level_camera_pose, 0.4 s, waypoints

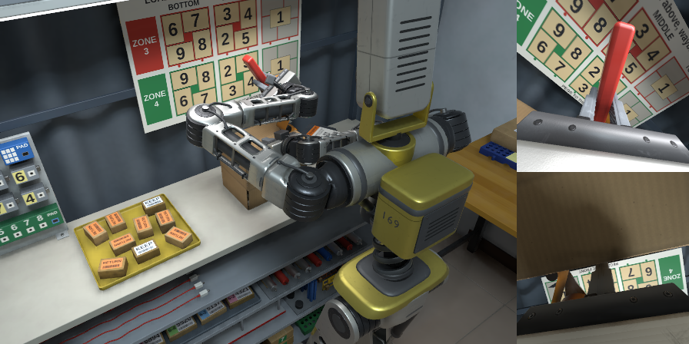R 3 685 1108, -54 31 78, -82 0 -57, 0. L -8 505 1171, -57 1 82, 69 -54 48, 22. Base. Camera 890, -2 59 81, 100 3 0
R501671527446531578418500443000 L498626543443501582569446548022 B500500500

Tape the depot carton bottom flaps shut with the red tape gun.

R503674524 L487630536443500582563435543000
